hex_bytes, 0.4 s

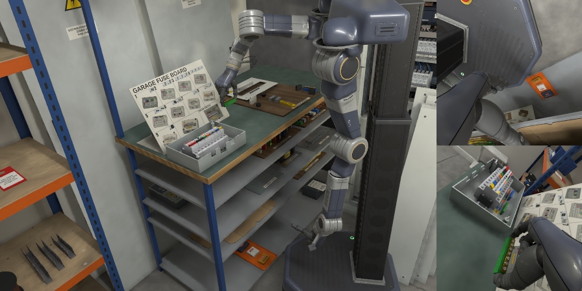R -18 640 1510, 0 100 0, -70 0 -71, 46, tips 15 6 124, 15 88 126, 7 44 64, -10 42 58, -21 41 52. L 232 1104 1115, -59 38 72, -50 -87 5, 96, tips 15 12 123, 21 -106 124, 4 -106 125, -13 -107 122, -28 -104 102. Base. Camera 1616, -5 50 87, 99 10 0

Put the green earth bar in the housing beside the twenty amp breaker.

8A2CB580280C8077E3AE9800800800800800800800800800800800800800800800800800800800800800000800800800800800800800800800800800800800800800800800800
